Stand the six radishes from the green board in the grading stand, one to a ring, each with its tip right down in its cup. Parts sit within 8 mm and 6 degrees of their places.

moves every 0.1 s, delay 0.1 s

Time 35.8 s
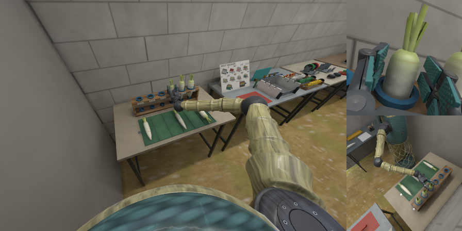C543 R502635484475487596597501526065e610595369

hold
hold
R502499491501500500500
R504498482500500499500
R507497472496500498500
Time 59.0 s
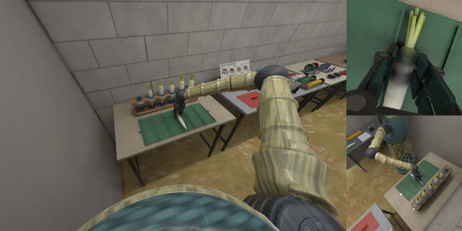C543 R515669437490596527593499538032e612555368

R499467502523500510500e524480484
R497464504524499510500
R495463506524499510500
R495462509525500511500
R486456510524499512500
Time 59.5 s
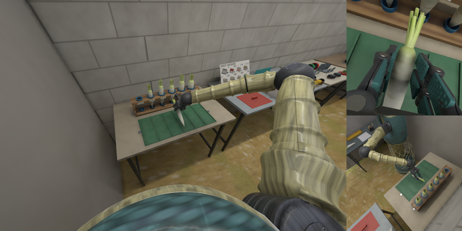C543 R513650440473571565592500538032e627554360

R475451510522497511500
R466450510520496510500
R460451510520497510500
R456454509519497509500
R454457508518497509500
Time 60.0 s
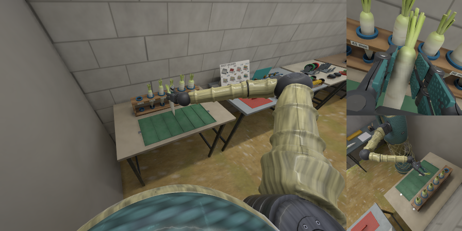C543 R494623445458536583590502544032e626562362

R451459507516497508500
R449462507515498508500
R448466507514498507500
R446468507514498507500
R445472507513498506500
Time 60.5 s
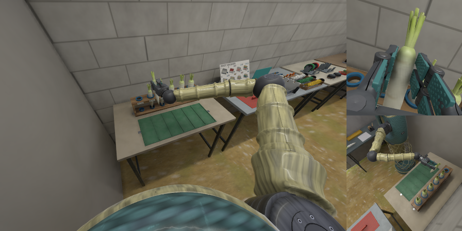C543 R466603449451505587587502549032e607568372

R445477506511499505500
R447486506510499505500
R451494506509499505500
R459501505508499504500
R467504504507500503500
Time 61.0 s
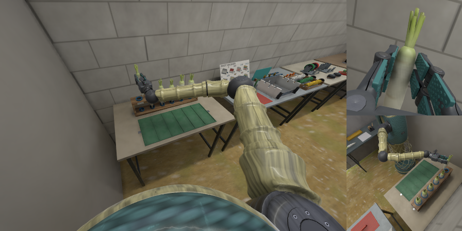C543 R439596452449485585586501552032e583575380

R481504502
R494502501501500500500
R501500500
hold
hold
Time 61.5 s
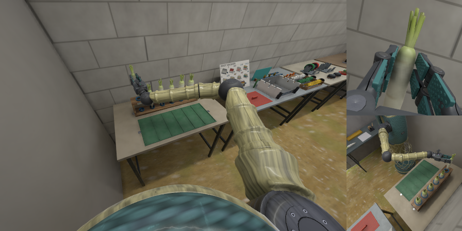C543 R434597453449481584585500552032e577577381

hold
R500509500
R501520501
R500532501501500501500
R500539501
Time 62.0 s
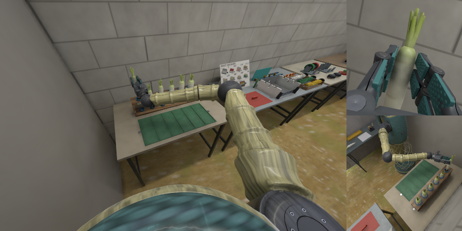C543 R434605454449481584586501552032e577582381

R500545499
R500546499
R500543500
R500536500
R500528499
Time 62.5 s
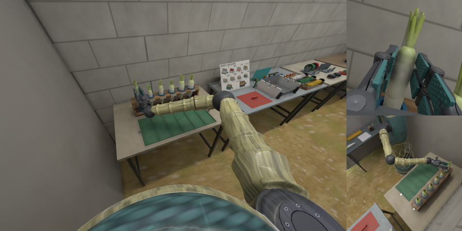C543 R435628453449480584585501552032e573596379

R500521499
R499512500
R499507500
hold
hold
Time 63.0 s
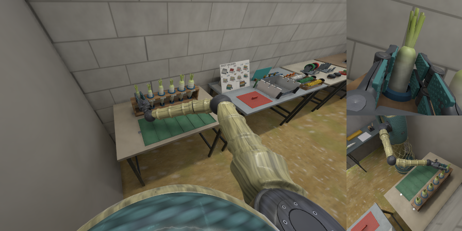C543 R434635453449480584585501552032e571600379

hold
R501501500499500500519
hold
hold
hold
R502499496
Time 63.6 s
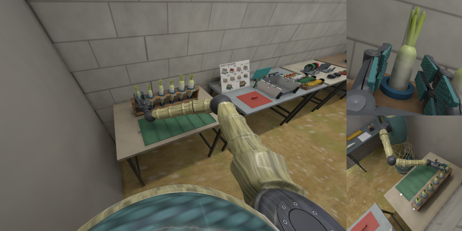C543 R435635453449481584585501552051e571600379

R506498489
R511496480
R516495472
R520491467
R523487462
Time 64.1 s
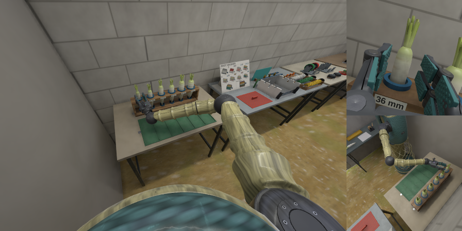C543 R440634443449481584585501552051e581598378

R523483461500500500540
R522481463501500500540
R518482470501500500540
R512486479500500500524
R506491488
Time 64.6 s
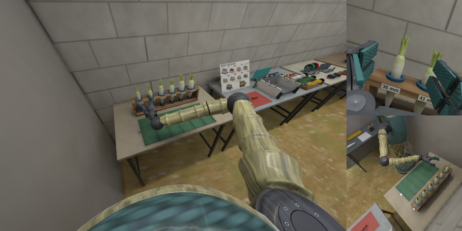C543 R452625425449481584586501552099e594593376

R502496495
hold
hold
hold
hold
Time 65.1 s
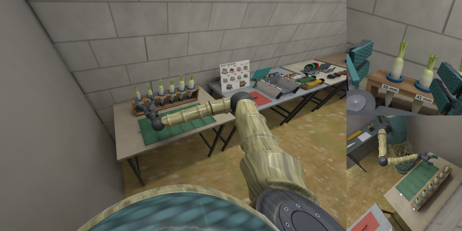C543 R453623422449481584586501552100e595592375

hold
hold
hold
hold
hold
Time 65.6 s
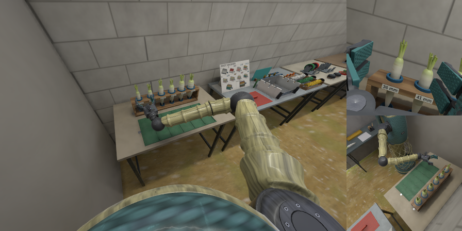C543 R453623422449481584586501552100e595593375

done
